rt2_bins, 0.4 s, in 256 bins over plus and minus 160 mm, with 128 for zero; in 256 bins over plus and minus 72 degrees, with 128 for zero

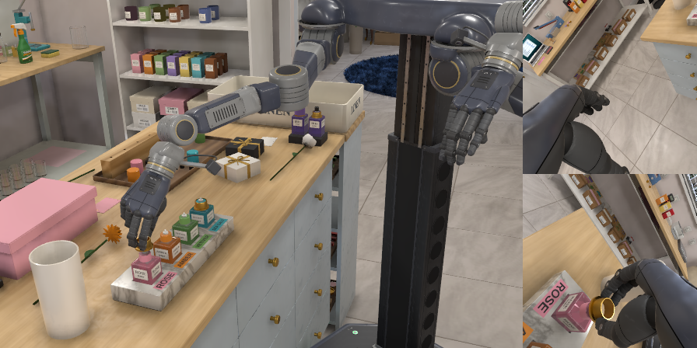R 766 -62 133, 18 -23 -96, 83 56 2, 23, tips 15 27 124, 24 66 125, 6 64 125, -10 43 55, -22 42 51. L 356 401 349, 0 0 -100, -100 0 0, 96, tips 15 12 123, 21 -106 124, 4 -106 125, -13 -107 122, -28 -104 102. Base. Camera 1259 902 737, -59 -70 -40, -75 66 -3

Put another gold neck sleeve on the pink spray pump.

0 128 128 121 129 130 129 234 128 128 128 128 128 128 128 128 128 128 128 128 128 128 128 128 128 128 128 128 128 0 128 128 128 128 128 128 128 128 128 128 128 128 128 128 128 128 128 128
